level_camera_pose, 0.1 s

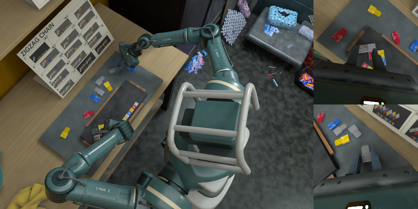R -134 1194 666, -68 66 -33, -44 0 90, 26. L -185 1146 296, -57 82 7, 13 0 99, 35. Base. Camera 1229, 5 93 37, 100 -6 0
R466799417432566467456500590026 L454786324443582507513500599035 B500500500

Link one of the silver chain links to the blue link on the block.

R466799417432566467456500590023 L448787312455587517537501593035
